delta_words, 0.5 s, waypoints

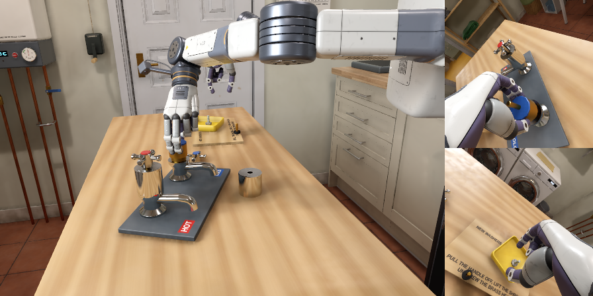R -14 216 1136, 0 100 0, -99 0 -13, 25, tips 15 19 125, 15 74 125, 7 44 74, -10 41 66, -22 39 59. L -114 273 759, 0 100 1, 9 -1 100, 34, tips 13 -22 124, 24 -71 125, 6 -70 124, -10 -42 56, -22 -42 51. Base. Camera 368, -1 35 94, 100 4 0

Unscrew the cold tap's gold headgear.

R left 1 tipaway 0 open 1t500500500i500500501m500500500r500500500l500500499 L left 1 up 1 away 1 ccw 23 close 15t507477495i498512497m500508498r500499500l500500500 B500500500
